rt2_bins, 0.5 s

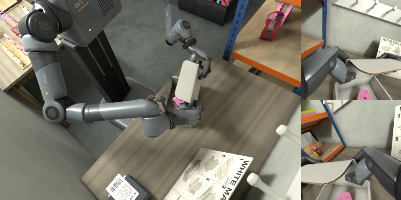R 609 -72 158, -18 82 -54, 98 20 -2, 11, tips 14 21 123, 23 47 123, 6 50 124, -14 43 56. L 563 50 166, 27 -75 -60, -95 -29 -7, 10, tips 16 -28 122, 24 -54 124, 6 -55 123, -14 -43 56. Base. Camera 741 -409 869, -37 32 -87, 82 55 -15

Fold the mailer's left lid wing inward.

0 139 95 131 128 128 128 56 130 107 127 131 159 129 128 157 128 128 126 135 118 160 131 128 128 128 90 129 145 128 131 108 128 128 109 129 128 129 135 128 128 128
